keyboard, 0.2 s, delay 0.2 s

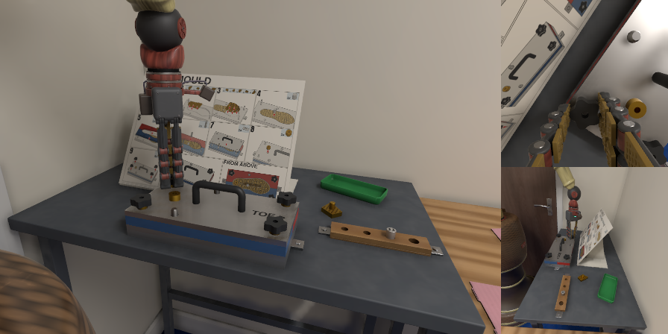R -158 241 588, 0 100 0, 35 0 -94, 33. Camera 320, 1 35 94, 100 -3 0

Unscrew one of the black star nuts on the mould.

> q1 z11
